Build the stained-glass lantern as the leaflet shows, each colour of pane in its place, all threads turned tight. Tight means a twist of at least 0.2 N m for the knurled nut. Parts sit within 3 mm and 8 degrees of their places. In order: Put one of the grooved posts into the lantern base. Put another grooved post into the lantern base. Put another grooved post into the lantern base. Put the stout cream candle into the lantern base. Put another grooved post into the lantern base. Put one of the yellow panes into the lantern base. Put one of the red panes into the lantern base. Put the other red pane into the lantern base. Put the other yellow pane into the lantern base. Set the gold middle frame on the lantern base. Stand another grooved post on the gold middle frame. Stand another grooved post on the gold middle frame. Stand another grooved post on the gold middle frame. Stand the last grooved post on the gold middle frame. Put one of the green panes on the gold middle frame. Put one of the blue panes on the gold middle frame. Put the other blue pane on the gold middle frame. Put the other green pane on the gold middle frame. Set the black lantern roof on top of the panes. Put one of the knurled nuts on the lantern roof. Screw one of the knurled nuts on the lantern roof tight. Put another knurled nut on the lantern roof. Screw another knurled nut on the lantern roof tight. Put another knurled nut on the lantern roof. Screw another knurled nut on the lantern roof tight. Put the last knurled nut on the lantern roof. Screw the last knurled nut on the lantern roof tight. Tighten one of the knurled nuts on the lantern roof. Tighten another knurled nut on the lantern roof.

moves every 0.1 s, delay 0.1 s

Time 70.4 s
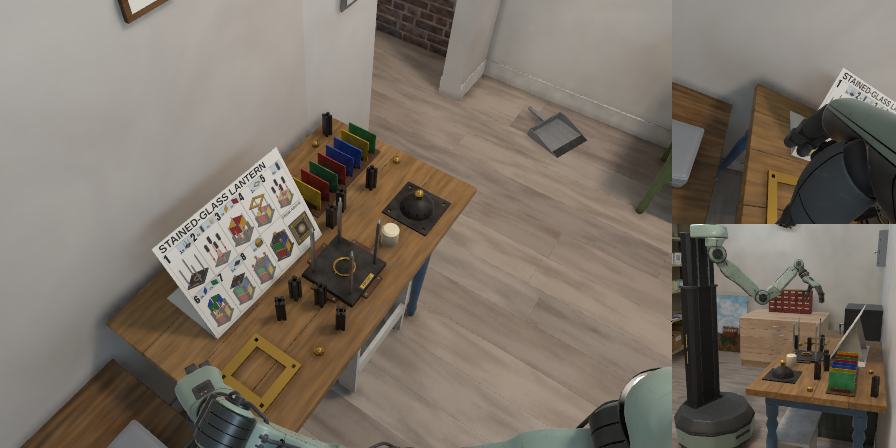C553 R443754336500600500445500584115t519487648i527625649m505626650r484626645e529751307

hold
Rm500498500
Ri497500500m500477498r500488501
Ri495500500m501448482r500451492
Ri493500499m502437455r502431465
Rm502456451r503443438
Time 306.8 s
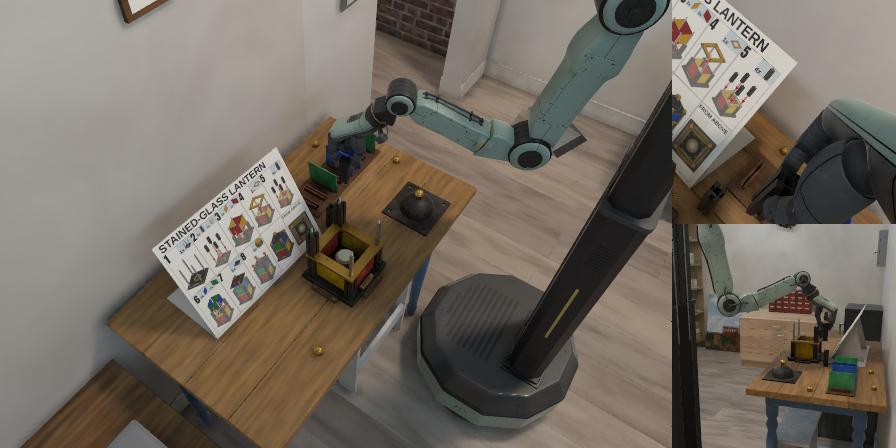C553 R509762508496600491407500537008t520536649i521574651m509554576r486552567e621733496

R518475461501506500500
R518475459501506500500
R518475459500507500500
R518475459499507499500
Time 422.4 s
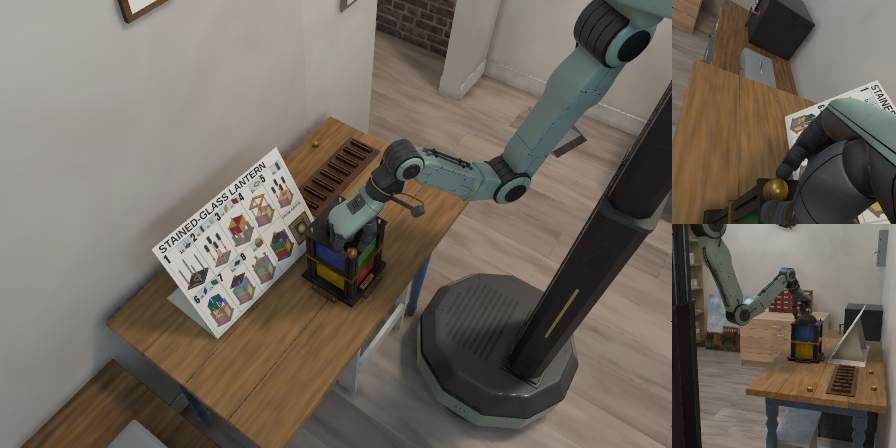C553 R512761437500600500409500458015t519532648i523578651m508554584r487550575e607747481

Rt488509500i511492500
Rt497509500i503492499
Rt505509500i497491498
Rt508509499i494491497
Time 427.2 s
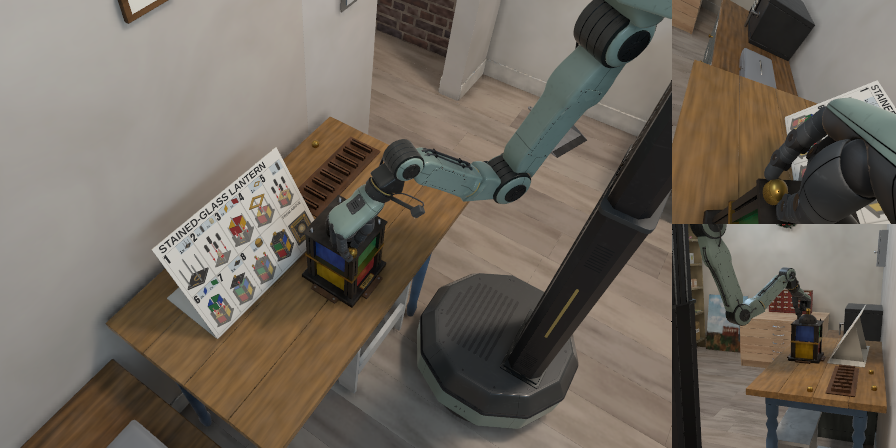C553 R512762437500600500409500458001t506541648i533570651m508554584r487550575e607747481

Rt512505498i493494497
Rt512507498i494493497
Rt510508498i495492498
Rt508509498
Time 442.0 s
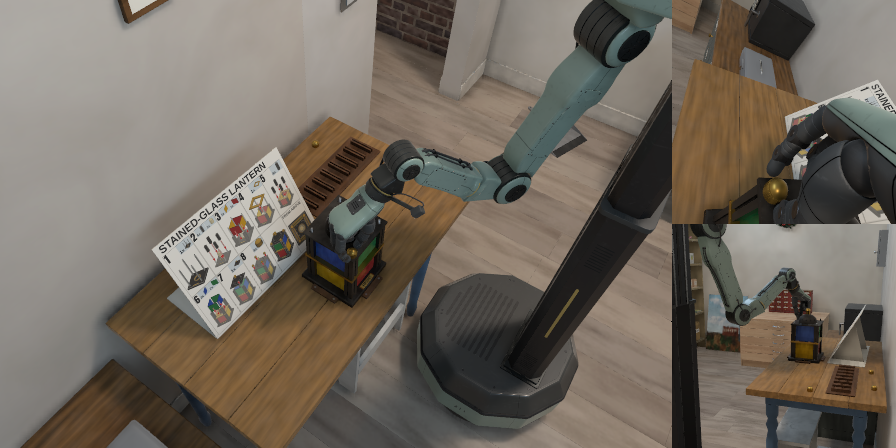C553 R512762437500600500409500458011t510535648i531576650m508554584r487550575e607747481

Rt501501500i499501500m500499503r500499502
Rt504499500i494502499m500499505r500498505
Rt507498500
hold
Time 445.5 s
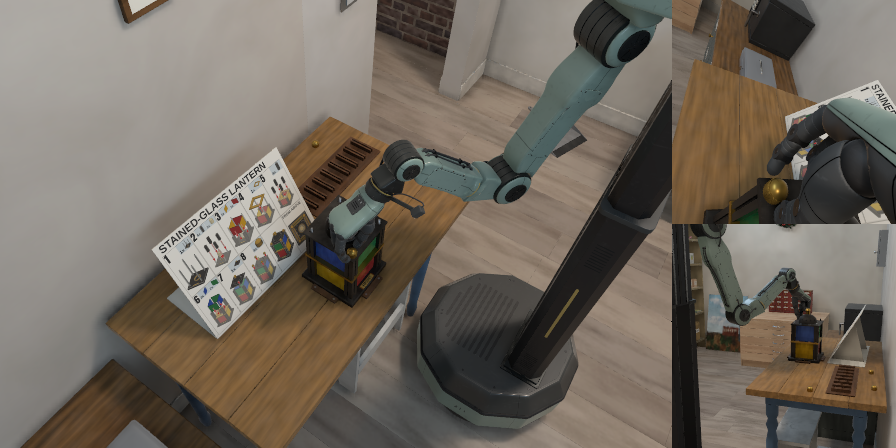C553 R512762437500600500409500458008t504537649i536574650m508554581r487551572e607747481

Rt507512499i495488497m500500501
Rt511513498i493487496m500500501
Rt512507499i494491497m500500501
Rt512507499
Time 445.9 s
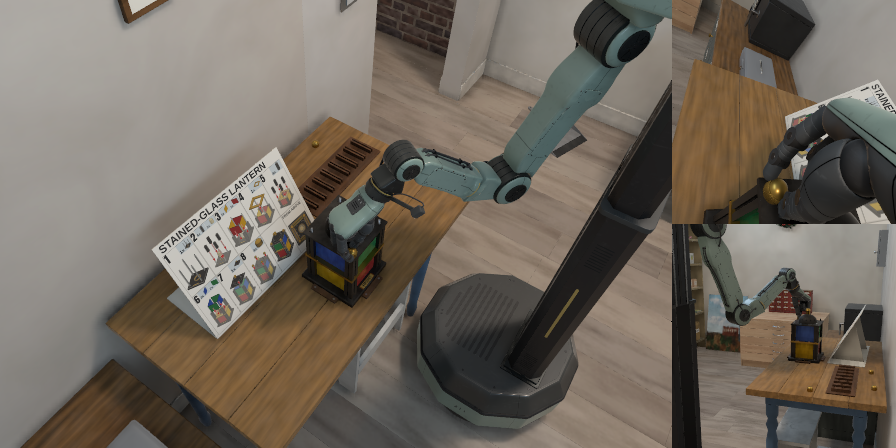C553 R512762437500600500409500458000t505544649i535568650m508554583r487551573e607747481

Rt512507499i494492497m500500501r500500501
Rt513508498i494492496
Rt514509497i494491496
Rt515510497i494490496
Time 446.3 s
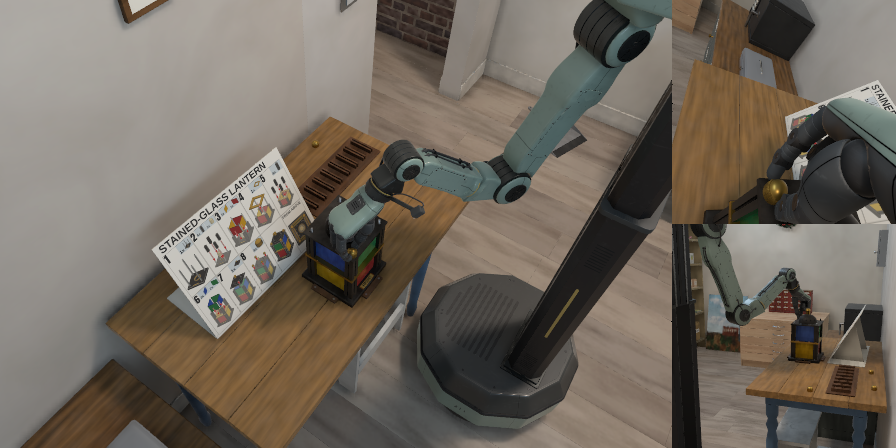C553 R512762437500600500409500458003t508540649i531571650m508554584r487551574e607747481

Rt514512496i494489495
Rt514513496i495488496
Ri497488496
Rt507499500i498502500
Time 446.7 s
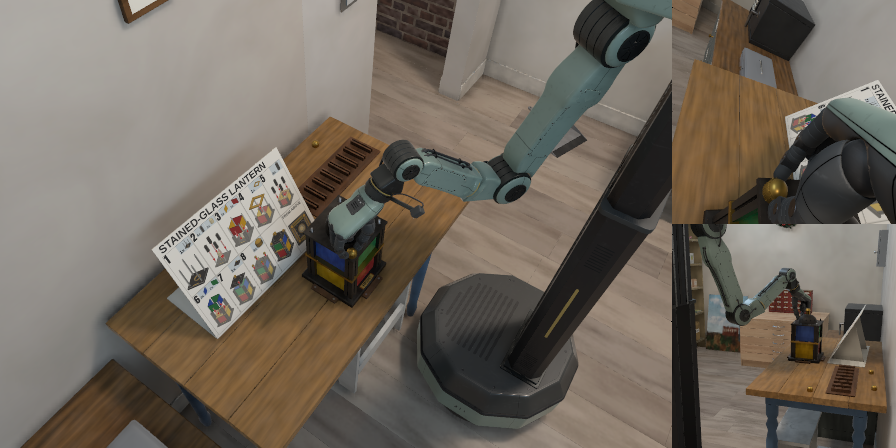C553 R512762437500600500409500458008t515537649i522574650m508554584r487551574e607747481

Rt506496500i499505500
Rt505495500i499505500
Rt497498500i503503500
Rt488501500i510499500
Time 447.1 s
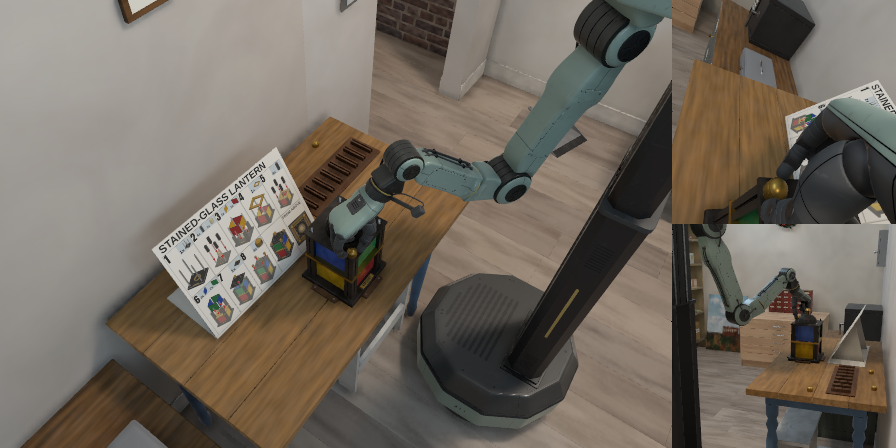C553 R512762437500600500409500458015t521533649i521579650m508554584r487551574e607747481

Rt483506500i515494500
Rt485509500i513492500m500500501
Rt494510499i506491499
Rt504511499i498490498
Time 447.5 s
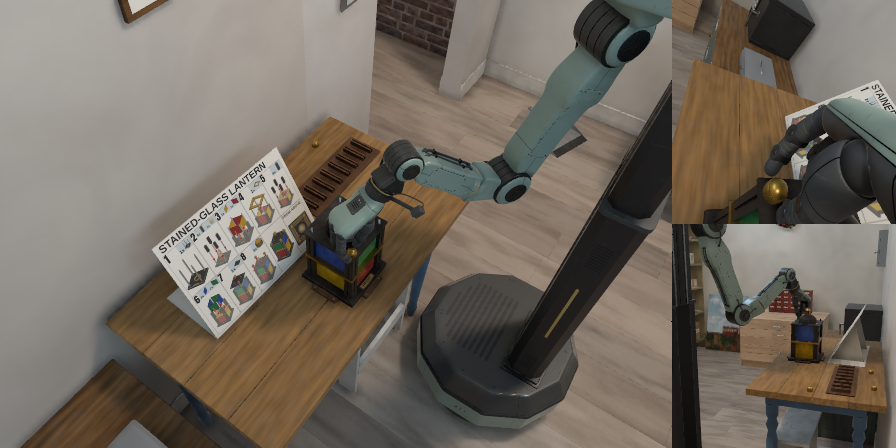C553 R512762437500600500409500458005t502539649i537572650m508554584r487551574e607747481

Rt511513499i494487497
Rt513508500i494490497
Ri494491497
Rt512507499i494492496
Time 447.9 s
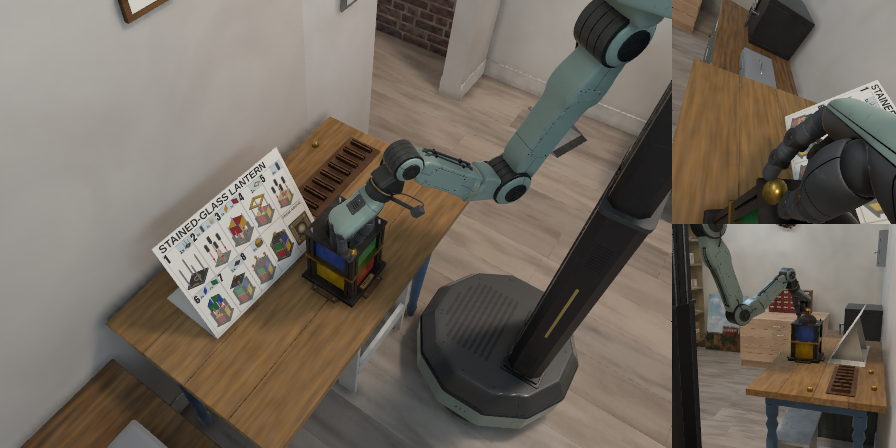C553 R512762437500600500409500458000t505544649i535568650m508554585r487551574e607747481

Rt513507498i494492496
Rt514508498i493492496
Rt516508497i493491496
Rt517509497i494490496
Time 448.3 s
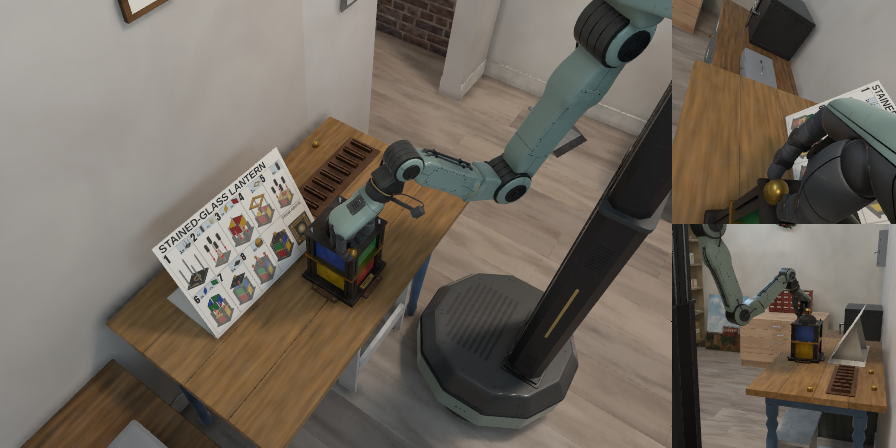C553 R512762437500600500409500458002t506541648i530571650m508554585r487551574e607747481

Rt517511497i495489496
Rt516512497
Rt511498501i496502500
Rt509495500i498504500
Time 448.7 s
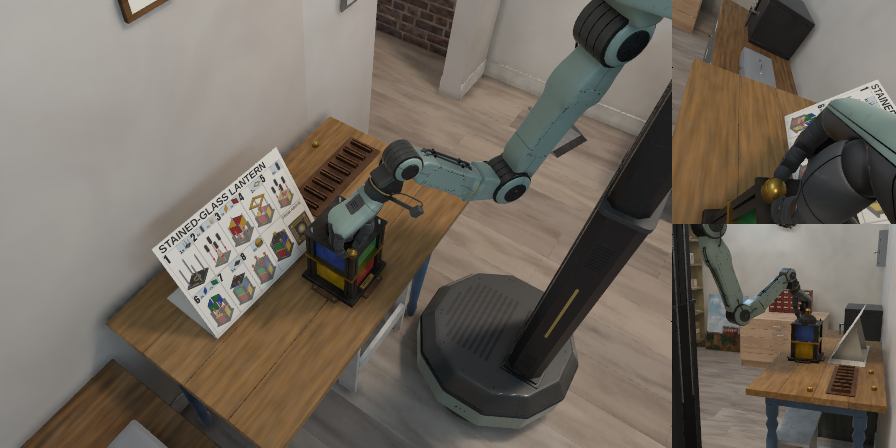C553 R511762437500600500409500458006t512539648i522573650m508554585r487551574e607747481

Rt508493500i498506500
Rt501496500i501504500
Rt492499500i507501500
Rt485505500i514496500
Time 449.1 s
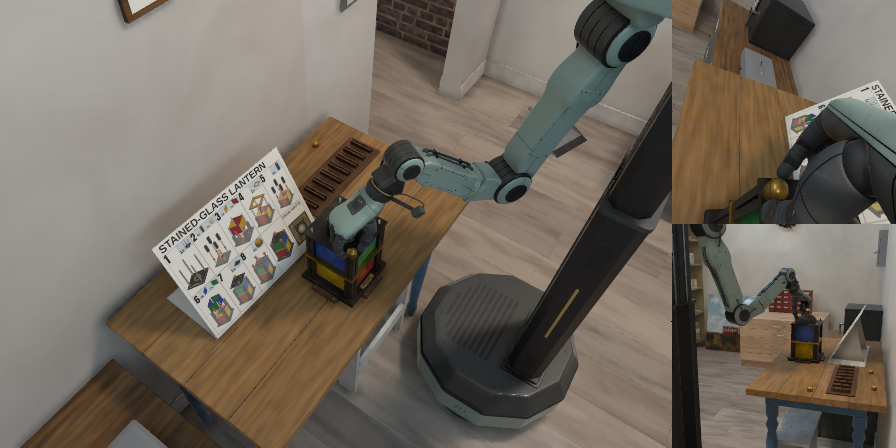C553 R512762437500600500409500458016t519532649i522579650m508554585r487551574e607747481

Rt484509500i515492500
Rt490510500i509491499
Rt500510500i501491499
Rt509512499i495488497
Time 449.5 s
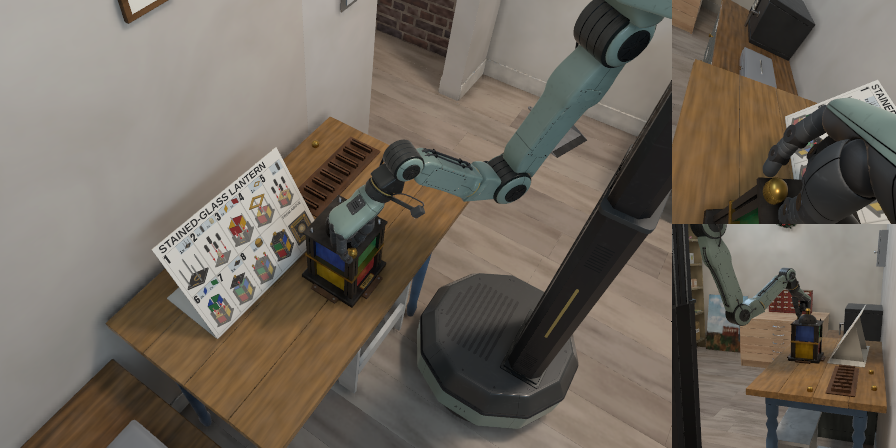C553 R512762437500600500409500458002t502541649i538570650m508554585r487551574e607747481

Rt511512498i493487496
Rt511506499i494491497
Rt511506499i494492497
Rt512506499i494492496
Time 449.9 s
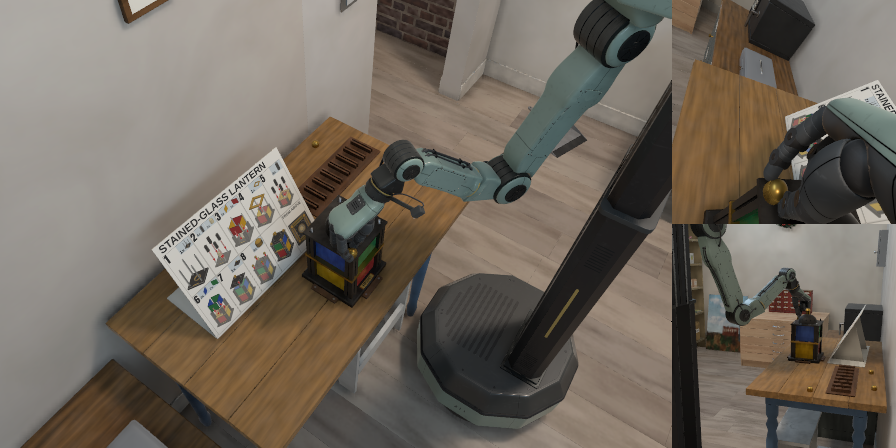C553 R512762437500600500409500458000t505544648i534568650m508554585r487551574e607747481

Rt514507498i494492496
Rt516508498i494492496
Rt517509497i494491496
Rt518510497i494490496
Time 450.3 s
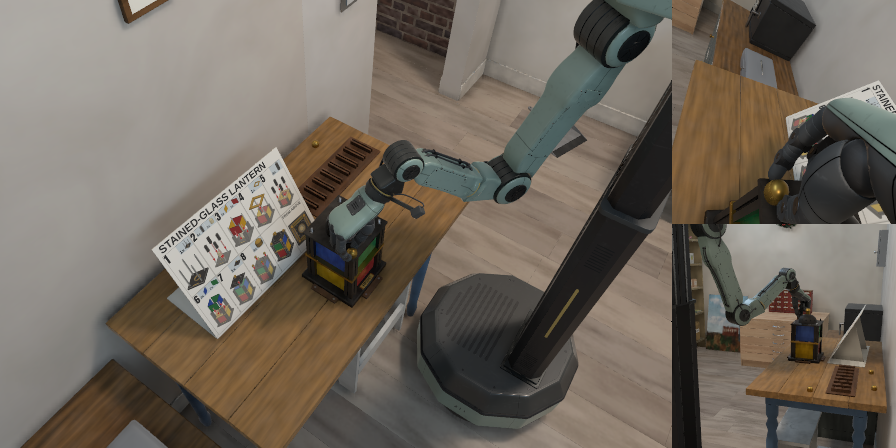C553 R512762437500600500409500458002t506541648i529571650m508554585r487551574e607747481

Ri495489496
Rt516513497i497489496
Rt511510498i499490497
Rt509502500i499498499
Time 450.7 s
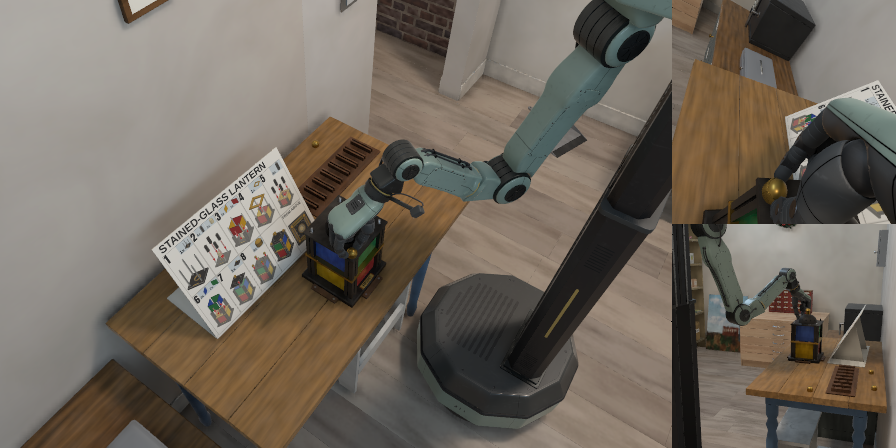C553 R512762437500600500409500458007t513538648i522574650m508554585r487551574e607747481

Rt508494501i498505500
Ri499506500
hold
Rt500498500
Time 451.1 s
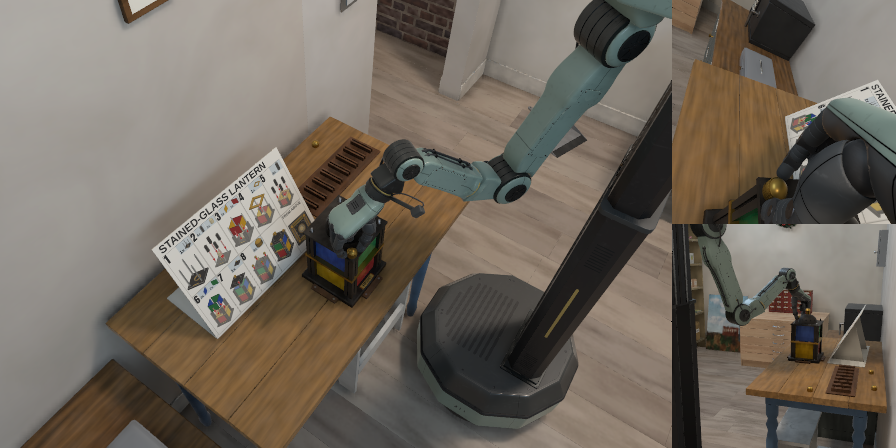C553 R512762437500600500409500458015t521533649i521579650m508554585r487551574e607747481

Rt499499500i501500500
Rt500501500i500499500
Rt500501500i499500500m500499502r500499501
Rt499500500m499500503r500498505
hold
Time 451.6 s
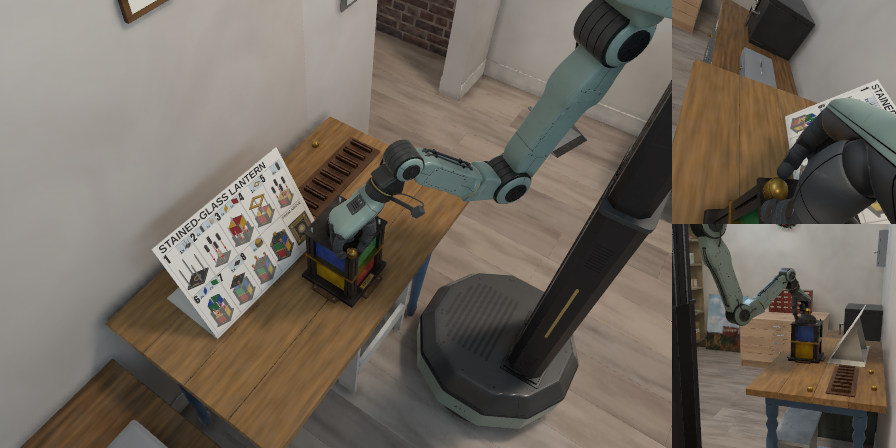C553 R512762437500600500409500458015t520533649i520580650m508553586r487550575e607747481

Rt499498500i500502500m500500502
Rt500496500i500504500
Rm500499502
hold
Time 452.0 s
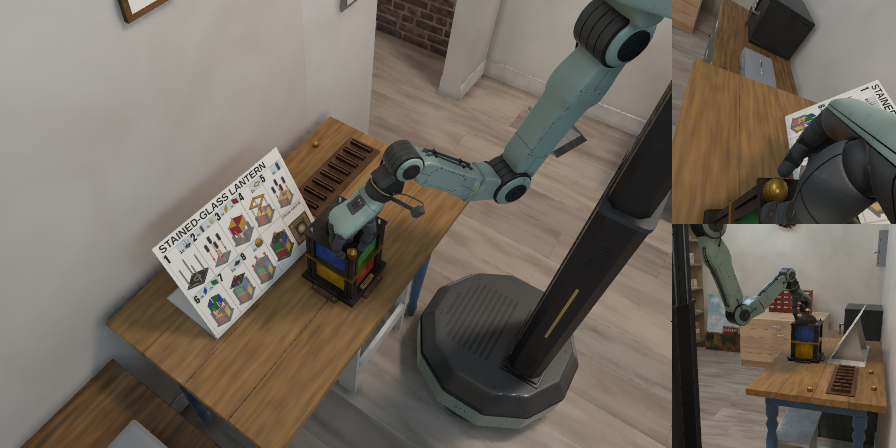C553 R512762437500600500409500458019t519530649i520583650m508553588r487549579e607747481

hold
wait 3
R499495502t500498500i499501500
R498489504501501500500i499502500
R496479508502501500500
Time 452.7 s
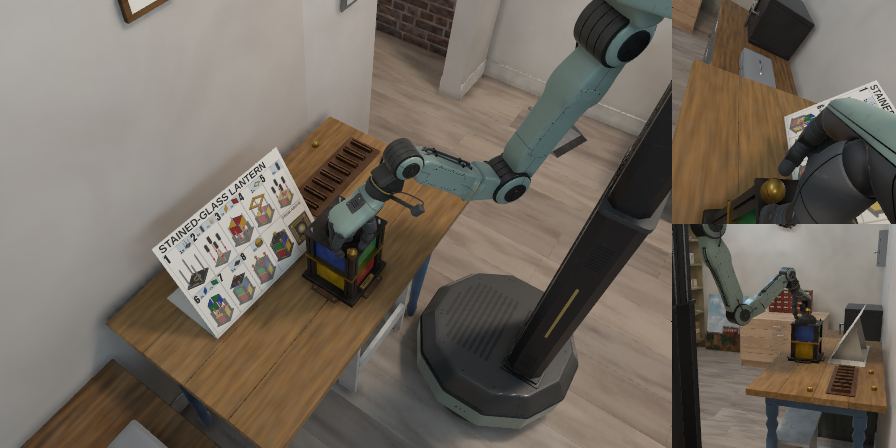C553 R512760438500600500409500458022t520528649i520584650m508552590r487549579e607747481

R494470511502502500500
R492461516502503501500
R490458520503503501500
R487458525504503501500
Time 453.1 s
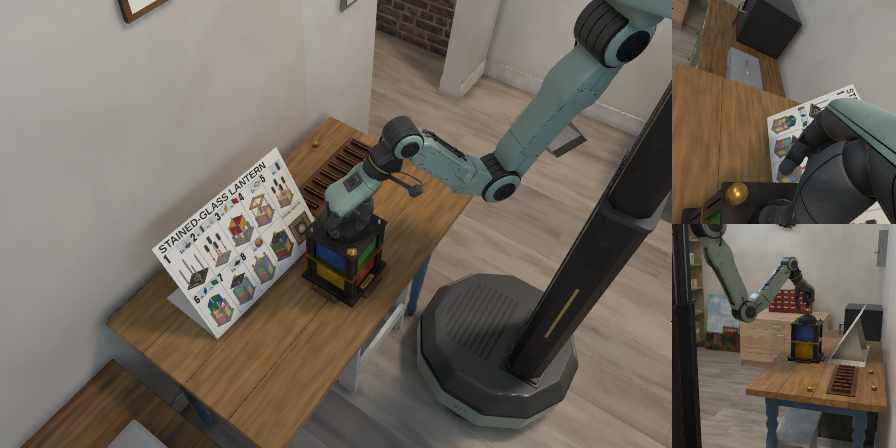C553 R509746443498600503408500461023t519527649i520586650m508552590r487549579e600744480

R485462530504503501500
R483468534504503501500
R481475538505504501500
R480483542505504501500
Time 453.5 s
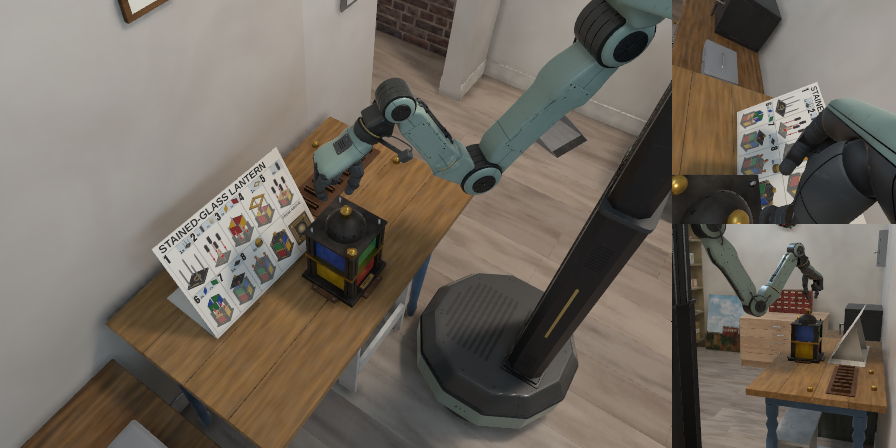C553 R502730458497600509406500466023t519527649i520586650m508552590r487549579e587738480

R479491544504504501500
R478499545504504501500
R478505545504503501500
R479511544504503502500
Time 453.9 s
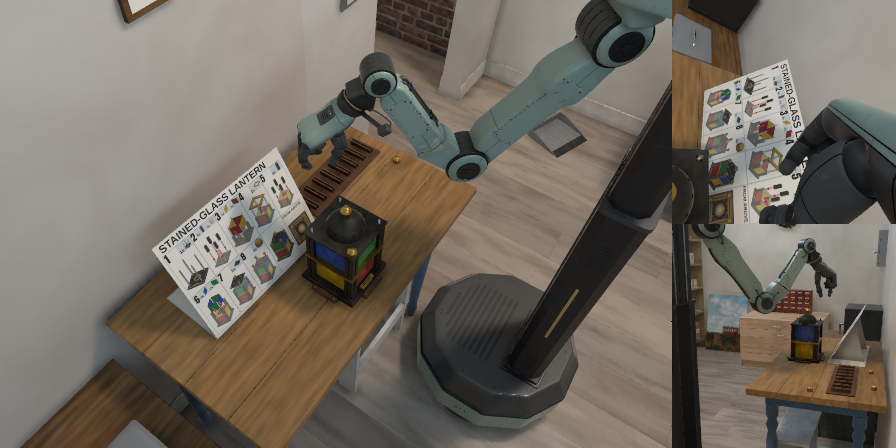C553 R492728477496599515404501472023t519527649i520586650m508552590r487549579e579734487

R479514543504503502500
R479515543503503501500
R479516542503503501500
R479519542504503502500
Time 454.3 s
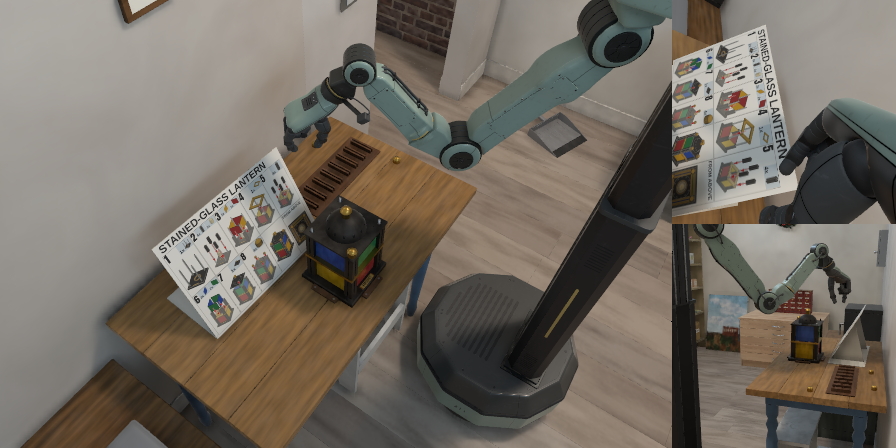C553 R482734497497598520403501476023t519527649i520586650m508552590r487549579e578733495

R480521541504503502500
R481524538504503502500
R482528537504503502500
R483532535504503502500
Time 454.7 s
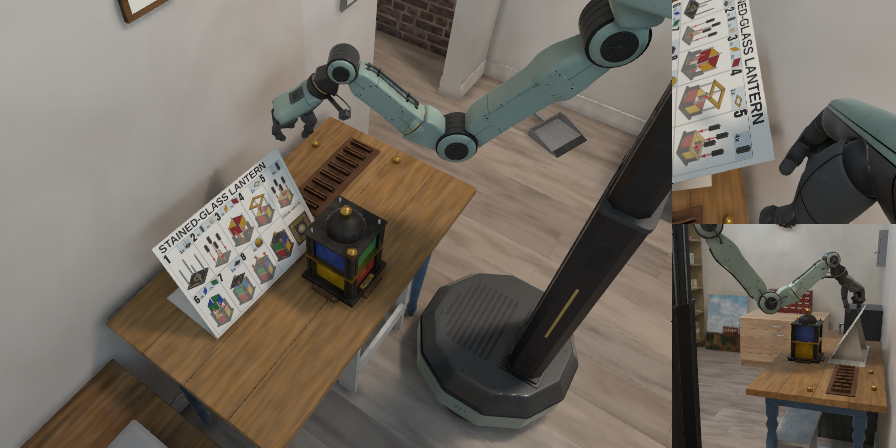C553 R474743515496597526402501481023t519527649i520586650m508552590r487549579e577732501

R484535532504503502500
R485539529504503502500
R487542527504503501500
R489544523504502501500
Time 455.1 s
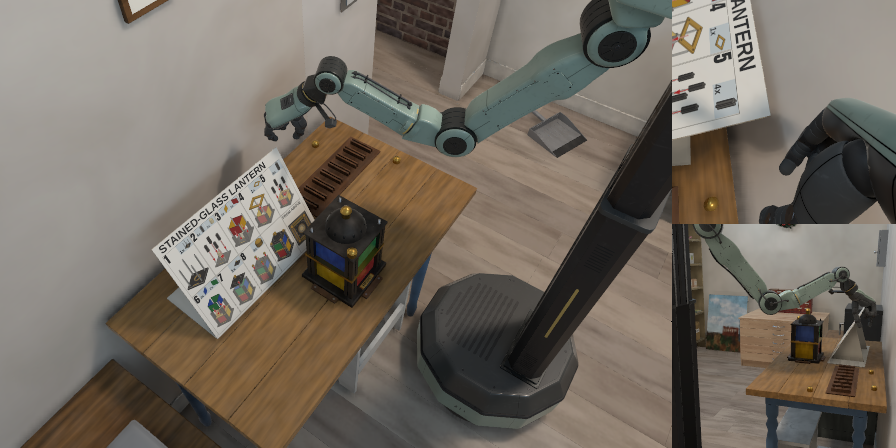C553 R466760530497595531401502486023t519527649i520586650m508552590r487549579e577731506

R489545520504502502500
R491547516503503502500
R493548514503503502500
R494547512504502502500
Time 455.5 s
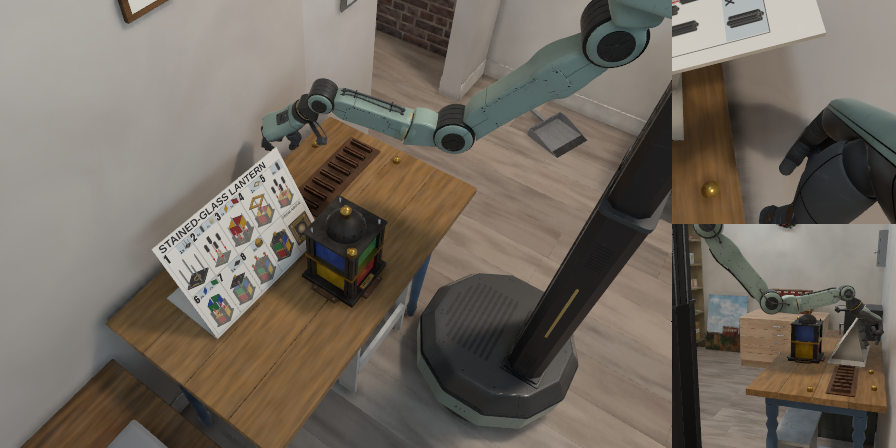C553 R462780539498594535401502490023t519527649i520586650m508552590r487549579e576731508

R494545510504502502500
R495539508503502502500
R496530506502502501500
R497520504
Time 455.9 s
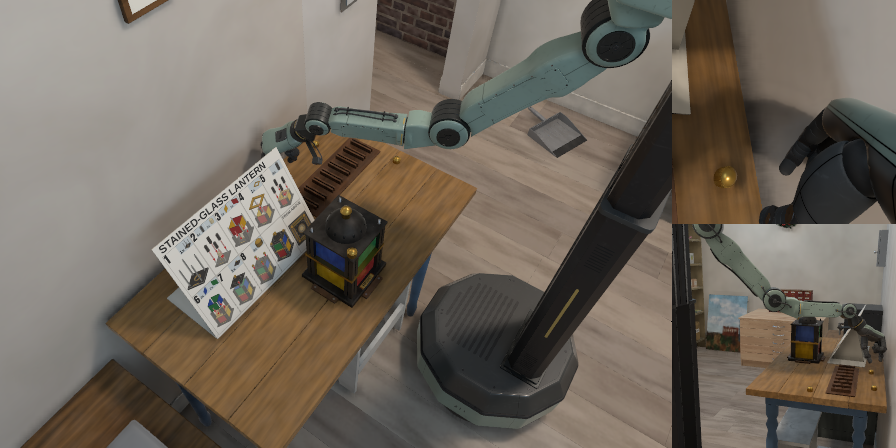C553 R460798545499592540400501494023t519527649i520586650m508552590r487549579e573728509

R498512501501500501500
R500506499
hold
hold
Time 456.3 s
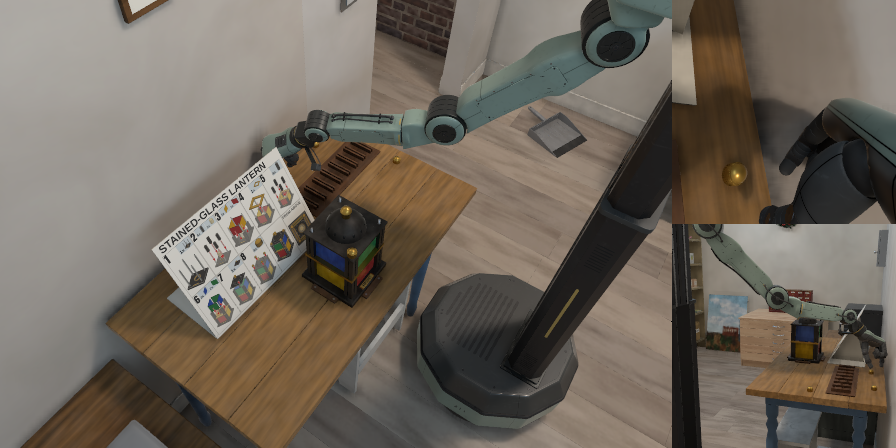C553 R459802545499591541400501495023t519527649i520586650m508552590r487549579e571725510

R500502497
R499505493
R500509488500500501500
R500512484
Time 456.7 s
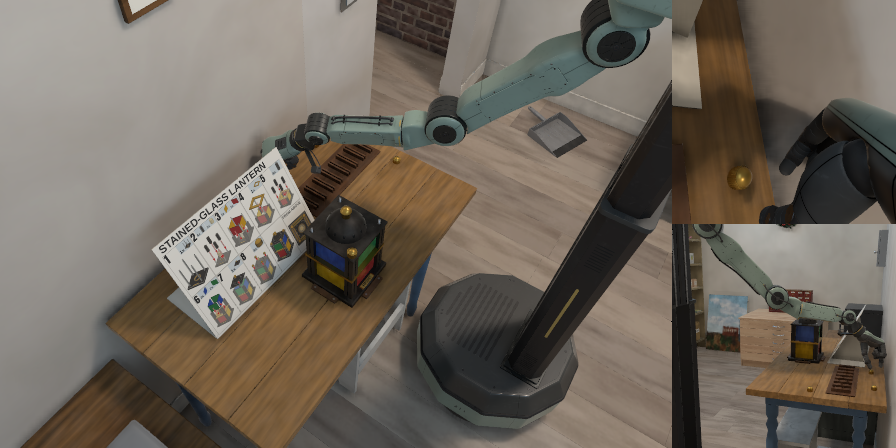C553 R459804543498591541400500494023t519527649i520586650m508552590r487549579e570725509

R500515486
R500515491
R500512495
R500507498
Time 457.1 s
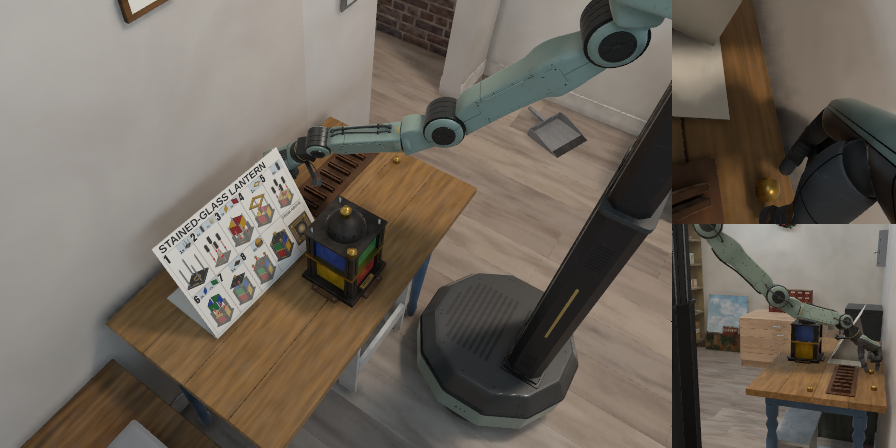C553 R459811538498591541400500494023t519527649i520586650m508552590r487549579e569724507

R500504500
hold
hold
Rt500503500i500498500
Rt500507500i501495500
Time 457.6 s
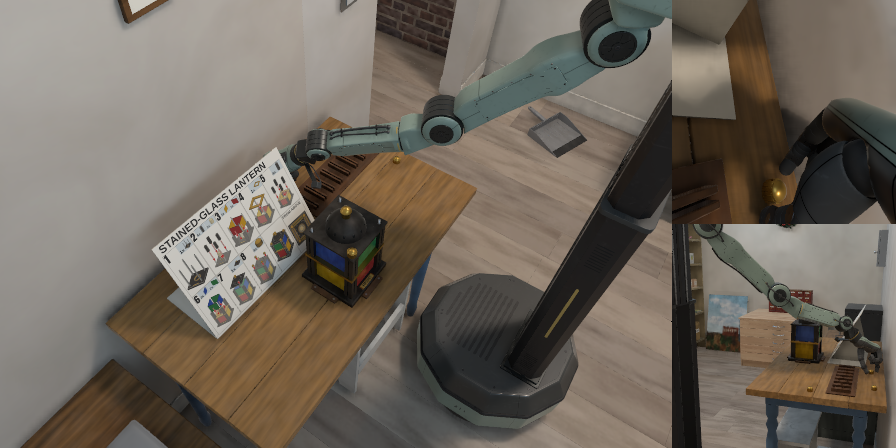C553 R459812538498591541400500494023t519527649i520586650m508552590r487549579e568723507

Rt500510500i501491500
Rt500511500i501490500
Rt500511500i501489500
Rt500502499i500498499
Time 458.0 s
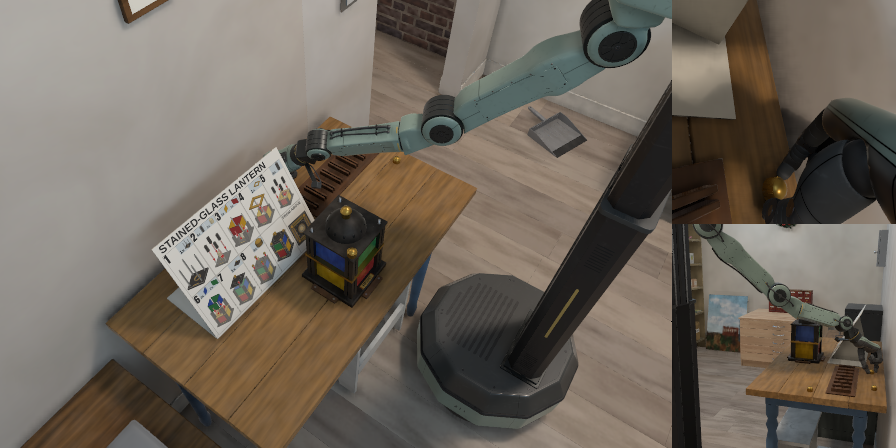C553 R459812538498591541400500494010t520536649i521577650m508552590r487549579e568723507

Rt501506497i501494497m500500498r500500499
Rt501511496i501489496m500500496r500500496
Rt501512496i501488497
Ri502488497m500500496r500500497
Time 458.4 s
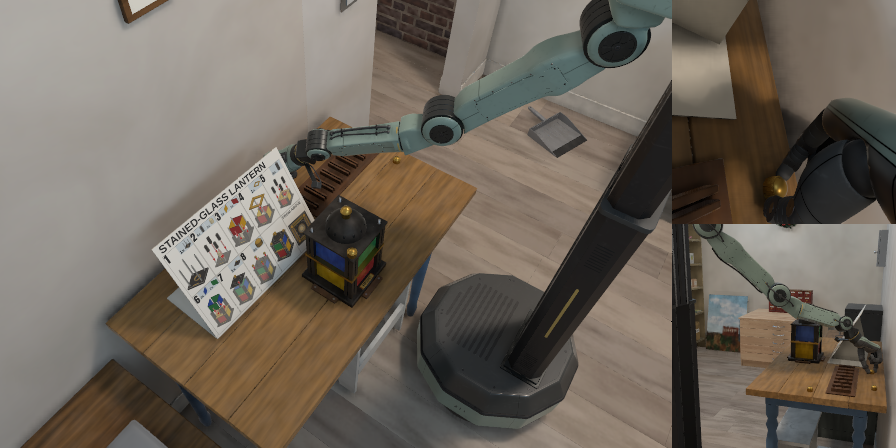C553 R459812538498591541400500494008t519537649i521576650m508553588r487549578e568723507

Rt501512497m500500496r500500497
Rm500500496r500500497
Rm500500496r500501497
R500499500m500500496r500501497
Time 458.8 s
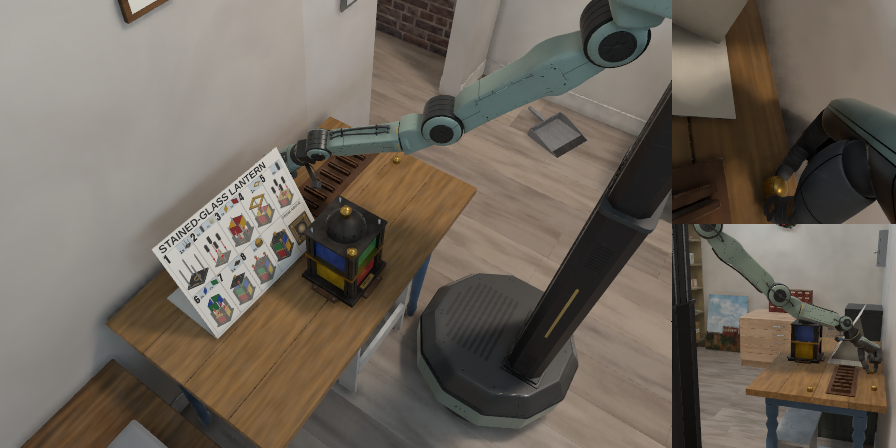C553 R459812538498591541400500494008t519537648i521576650m508553582r487549573e568723507

R500494500
R500487500m500500497r500501497
R500476500
R501466500500501500500m500501498r500501498
